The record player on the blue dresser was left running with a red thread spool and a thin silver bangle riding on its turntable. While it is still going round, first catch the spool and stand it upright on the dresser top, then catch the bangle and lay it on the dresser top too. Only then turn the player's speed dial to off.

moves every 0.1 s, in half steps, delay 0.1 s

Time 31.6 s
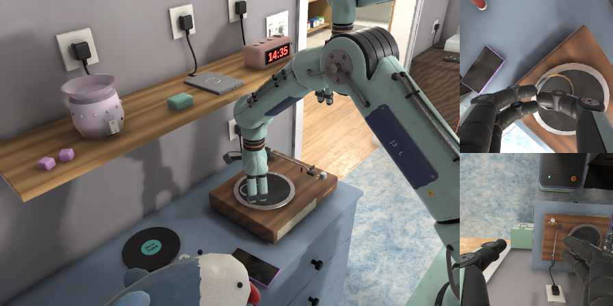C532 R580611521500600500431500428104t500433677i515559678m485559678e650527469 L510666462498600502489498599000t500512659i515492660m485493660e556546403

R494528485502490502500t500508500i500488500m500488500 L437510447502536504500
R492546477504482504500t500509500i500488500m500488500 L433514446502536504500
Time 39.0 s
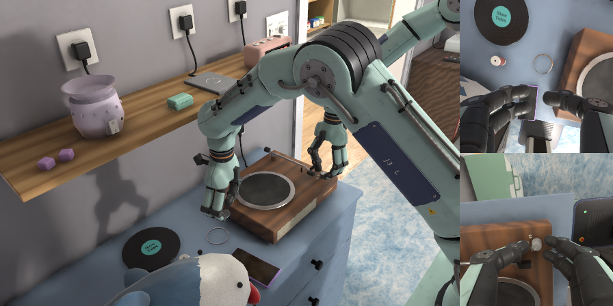C532 R572672502491599493561500421025t500475676i515523678m485523678e644546489 L490658441496600504545498589020t500522659i515480660m485480660e541540381

R502426498
R507410495
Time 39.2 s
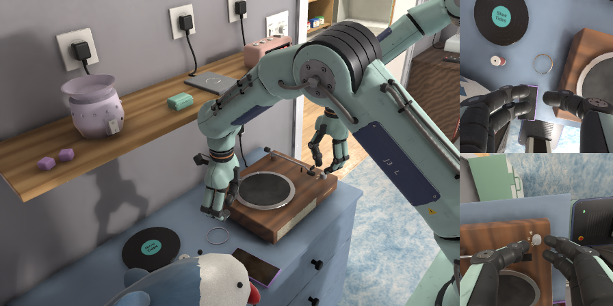C532 R572665502491599493561500421024t500476676i515523678m485523678e646543488 L490658441496600504545498589020t500522659i515480660m485480660e541540381

R511408489
R511418489
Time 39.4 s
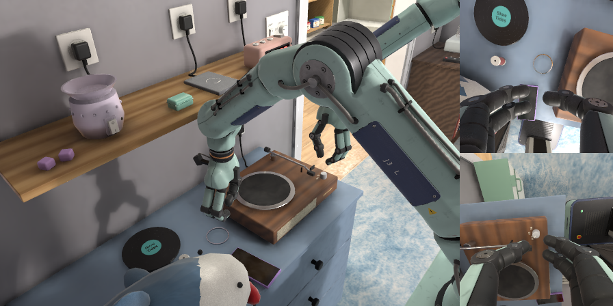C532 R572655501490599493561501421024t500476676i515523678m485523678e650539485 L490658441497600504545498589020t500522659i515480660m485480660e541540381

R509438491498498500500
R505458494
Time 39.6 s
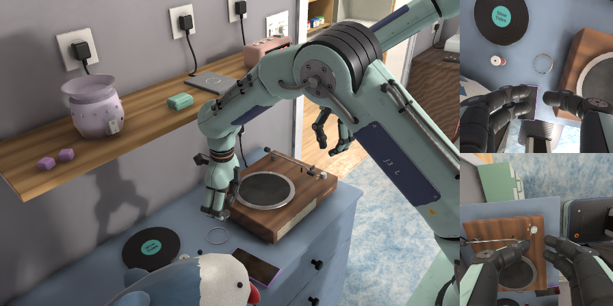C532 R574647500490599493561501421024t500476676i515523678m485523678e654535482 L491658441496600504545498589020t500522659i515480660m485480660e541540381

R504478498
R502492498
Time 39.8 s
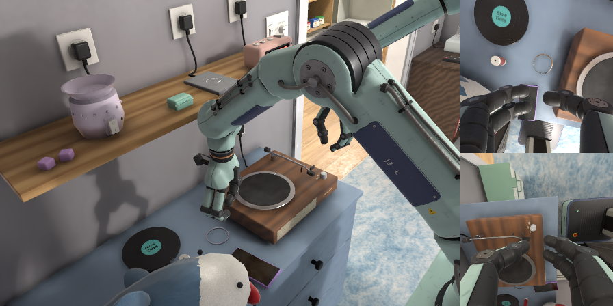C532 R574643499490599493562500421024t500476676i515523678m485523678e656533480 L491658441496600504545498589020t500522659i515480660m485480660e541540381

hold
hold
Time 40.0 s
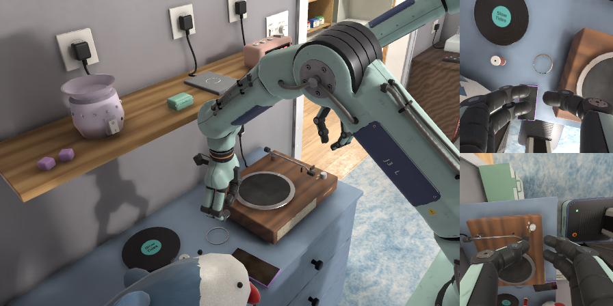C532 R574643499490599492562500421024t500476676i515523678m485523678e656533480 L491658441496600504545498589020t500522659i515480660m485480660e541540381

hold
hold
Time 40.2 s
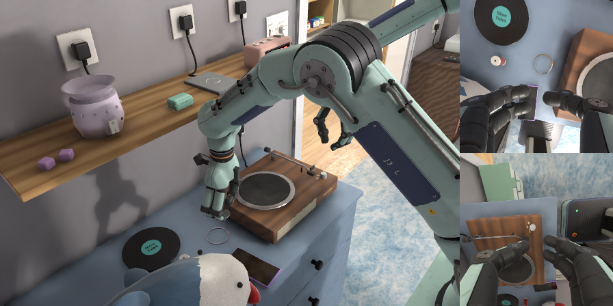C532 R574643499490599492562500421024t500476676i515523678m485523678e656533480 L491658441496600504545498589020t500522659i515480660m485480660e541540381

hold
hold
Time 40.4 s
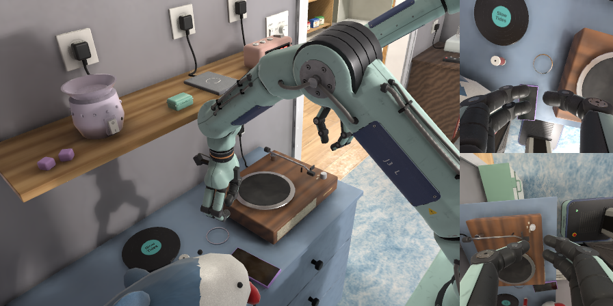C532 R574643499490599492562500421024t500476676i515523678m485523678e656533480 L491658441496600504545498589020t500522659i515480660m485480660e541540381

hold
hold
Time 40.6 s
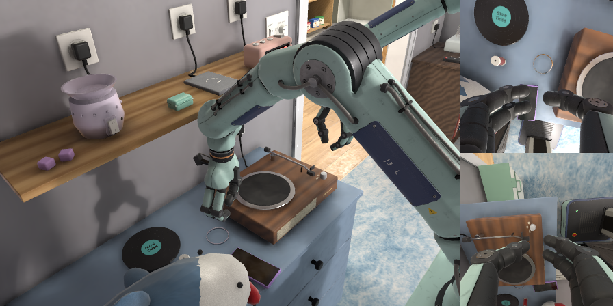C532 R574643499490599492562500421024t500476676i515523678m485523678e656533480 L491658441496600504545498589020t500522659i515480660m485480660e541540381

hold
hold
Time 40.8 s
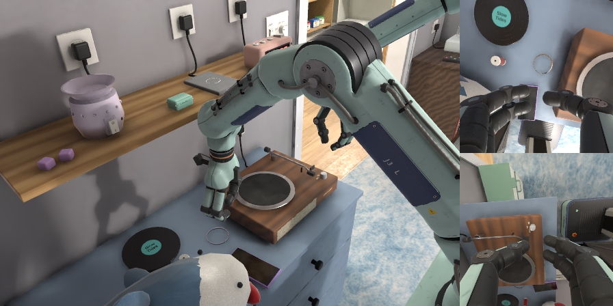C532 R574643499490599492562500421024t500476676i515523678m485523678e656533480 L491658441496600504545498589020t500522659i515480660m485480660e541540381

hold
hold
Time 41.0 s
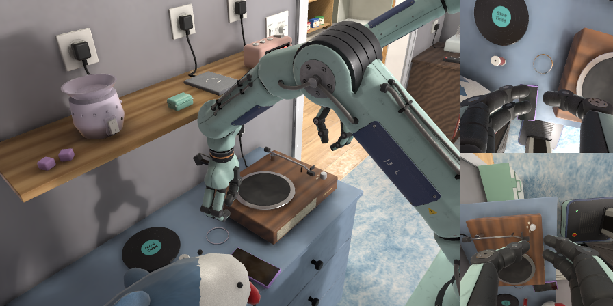C532 R574643499490599492562500421024t500476676i515523678m485523678e656533480 L491658441496600504545498589020t500522659i515480660m485480660e541540381

hold
hold
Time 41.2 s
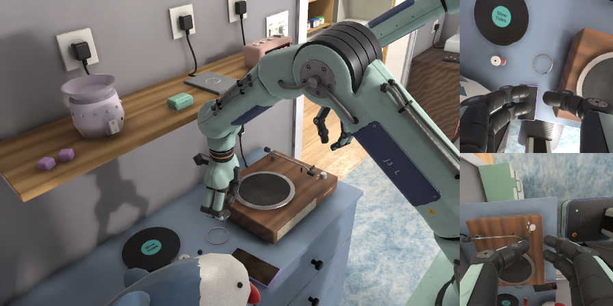C532 R574643499490599492562500421024t500476676i515523678m485523678e656533480 L491658441496600504545498589020t500522659i515480660m485480660e541540381

hold
hold
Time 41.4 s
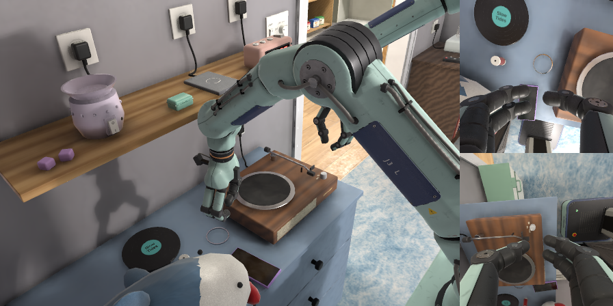C532 R574643499490599492562500421024t500476676i515523678m485523678e656533480 L491658441496600504545498589020t500522659i515480660m485480660e541540381

done
